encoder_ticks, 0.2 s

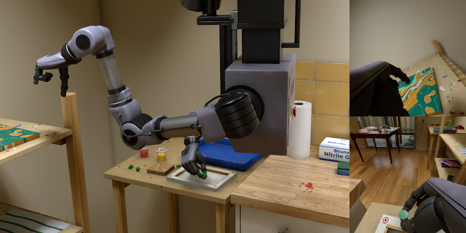R joints -8 44 117 87 -100 -29, 272 -303 55, -56 9 -83, 35 93 -14, 0, tips 14 39 123, 21 58 124, 5 45 63, -12 43 56, -28 41 50. L joints 68 -16 97 -15 -108 2, 632 169 521, 34 -6 -94, -94 -4 -34, 59, tips 15 4 124, 25 -97 125, 5 -43 74, -11 -40 66, -27 -38 60. Torso joints 591. Base. Camera -187 1418 837, 30 -91 -29, -95 -30 -4
1957,2543,3380,3036,911,1721,0,14,39,123,21,58,124,5,45,63,-12,43,56,-28,41,50,2825,1864,3150,1876,819,2075,59,15,4,124,25,-97,125,5,-43,74,-11,-40,66,-27,-38,60,591,0,0,2048

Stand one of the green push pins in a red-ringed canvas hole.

1925,2551,3395,3039,927,1719,0,17,43,122,20,53,122,5,45,63,-12,43,56,-28,41,50,2825,1864,3150,1876,820,2075,59,15,4,124,25,-97,125,5,-43,74,-11,-40,66,-27,-38,60,591,0,0,2048
